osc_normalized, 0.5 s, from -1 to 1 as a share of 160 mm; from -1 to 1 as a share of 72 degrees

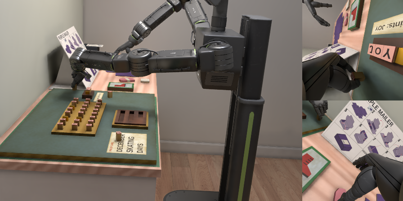R 475 -353 918, 0 0 -100, 100 0 0, 81, tips 13 -10 103, 18 89 104, 3 90 105, -11 90 102, -24 88 86. L 682 -85 852, 50 -18 -85, 34 94 0, 5, tips 13 -28 104, 14 -54 105, 5 -37 59, -8 -34 52, -17 -33 47. Base. Camera 359 1654 1343, -2 -95 -30, -100 0 6

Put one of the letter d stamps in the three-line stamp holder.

[0.001, 0.002, 0.001, 0.000, 0.000, 0.000, -1.00, 0.000, 0.000, 0.000, 0.000, 0.000, 0.000, 0.000, 0.000, 0.000, 0.000, 0.000, 0.000, 0.000, 0.000, 0.000, -0.237, 0.268, 0.235, 0.129, -0.025, 0.265, 1.00, 0.000, 0.000, 0.000, -0.001, 0.007, -0.005, 0.000, -0.001, -0.020, 0.001, 0.001, -0.016, -0.001, 0.001, -0.020, 0.000, 0.000, 0.000]
